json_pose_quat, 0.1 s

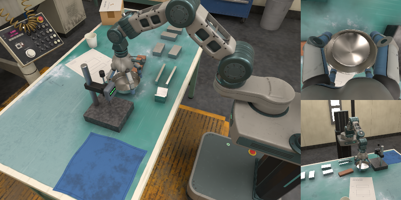R 669 31 807, 0 0 -100, 63 78 0, 142, tips 0 -80 159, 82 0 159, 0 81 159, -83 0 159. Camera 245 686 1511, 27 -61 -74, -92 -38 -3
{"arm": {"position": [0.669, 0.031, 0.807], "rotation": [0.000, 0.332, 0.943, 0.002], "gripper": 0.142, "thumb": [0.000, -0.080, 0.159], "index": [0.082, 0.000, 0.159], "middle": [0.000, 0.081, 0.159], "ring": [-0.083, 0.000, 0.159]}}

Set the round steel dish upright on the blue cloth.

{"arm": {"position": [0.655, 0.034, 0.850], "gripper": 0.127, "thumb": [0.000, -0.067, 0.161], "index": [0.058, 0.000, 0.162], "middle": [0.000, 0.058, 0.162], "ring": [-0.058, 0.000, 0.163]}}
